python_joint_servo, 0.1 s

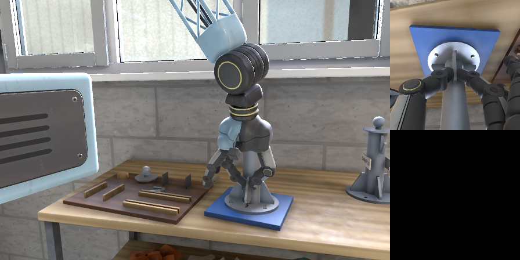R joints -30 52 -41 125 -73 -36 -16, 664 -8 89, 33 11 -94, -18 98 5, 0, tips 0 -13 175, 30 95 177, 0 10 177, -30 94 177. Torso joints 541. Camera 28 -321 340, 79 58 -18, 59 -81 -2
arm.servo_j([-0.529, 0.907, -0.708, 2.174, -1.269, -0.627, -0.278])
arm.gripper.move(0.000)
arm.move_thumb(0.000, -0.013, 0.175)
arm.move_index(0.030, 0.095, 0.177)
arm.move_middle(0.000, 0.010, 0.177)
arm.move_ring(-0.030, 0.094, 0.177)
torso.move(0.541)

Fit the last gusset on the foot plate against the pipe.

arm.servo_j([-0.533, 0.919, -0.705, 2.177, -1.231, -0.630, -0.306])
arm.move_thumb(0.000, 0.006, 0.166)
arm.move_index(0.030, 0.094, 0.177)
arm.move_middle(0.000, -0.018, 0.162)
